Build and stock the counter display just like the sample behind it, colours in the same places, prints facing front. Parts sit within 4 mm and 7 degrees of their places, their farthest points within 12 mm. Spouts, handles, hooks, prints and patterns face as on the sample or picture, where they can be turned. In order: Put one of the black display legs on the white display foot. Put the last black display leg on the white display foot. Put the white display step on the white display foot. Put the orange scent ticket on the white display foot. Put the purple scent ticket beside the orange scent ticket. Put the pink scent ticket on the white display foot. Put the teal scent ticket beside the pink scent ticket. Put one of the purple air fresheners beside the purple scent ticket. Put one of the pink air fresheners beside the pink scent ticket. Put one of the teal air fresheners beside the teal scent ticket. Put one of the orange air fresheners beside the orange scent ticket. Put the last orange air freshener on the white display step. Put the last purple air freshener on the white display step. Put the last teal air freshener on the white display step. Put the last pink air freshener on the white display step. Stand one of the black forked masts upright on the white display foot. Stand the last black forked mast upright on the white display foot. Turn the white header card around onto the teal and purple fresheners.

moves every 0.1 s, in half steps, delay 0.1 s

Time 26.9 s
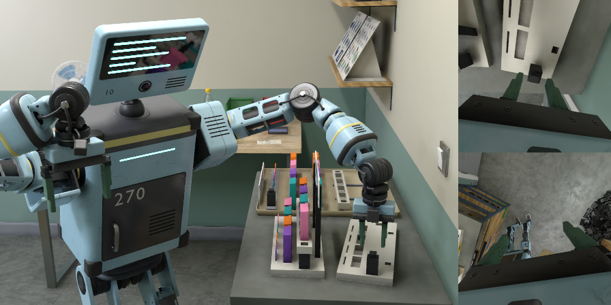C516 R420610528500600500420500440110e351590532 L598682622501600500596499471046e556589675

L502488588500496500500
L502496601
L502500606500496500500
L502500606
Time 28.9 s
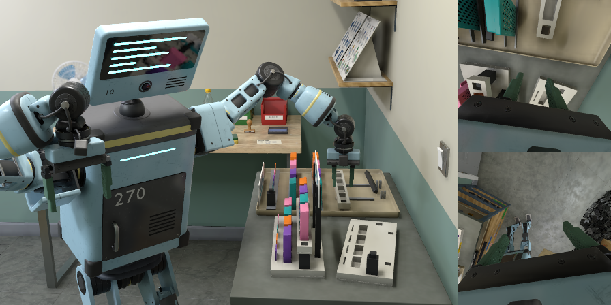C516 R420610528500600500420500440110e351590532 L596678731500600501598500482046e530582737

L418494548500496500500
L405494535500496500500
L399494530502496501500
L398494532
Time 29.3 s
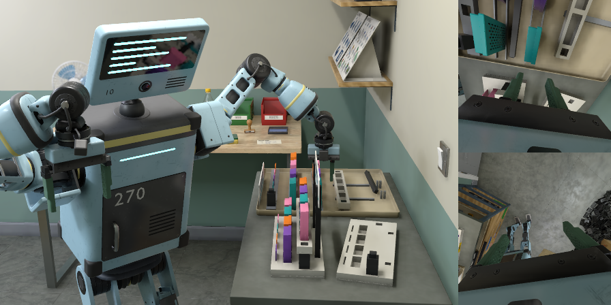C516 R420610528500600500420500440110e351590532 L579677742501600501599500484046e517574741

L399494530500498500500
L400494528500496500500
L413498526
L429506522499498502500e479470482
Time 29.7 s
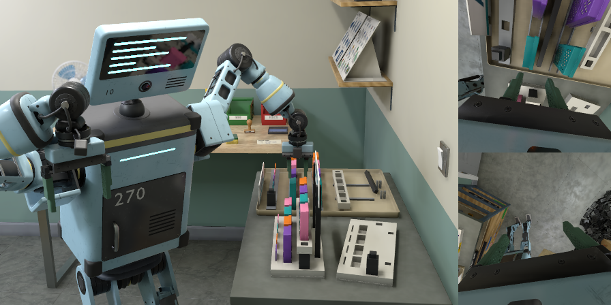C516 R420610528500600500420500440110e351590532 L556675748501600501599499487046e502565743

L439510517e525456448
L442520519502498501500e533468455
L442536519e513498490
L454538514500498500500
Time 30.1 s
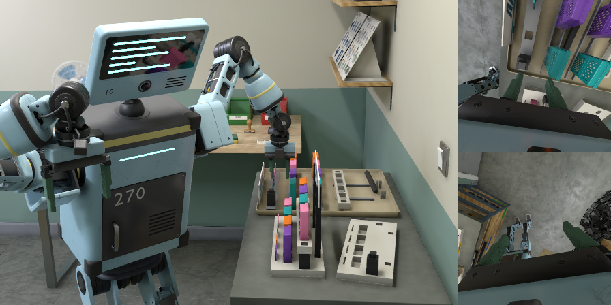C516 R420610528500600500420500440110e351590532 L541678753500600501599500488046e502558736

L471528510
L488516505
hold
hold
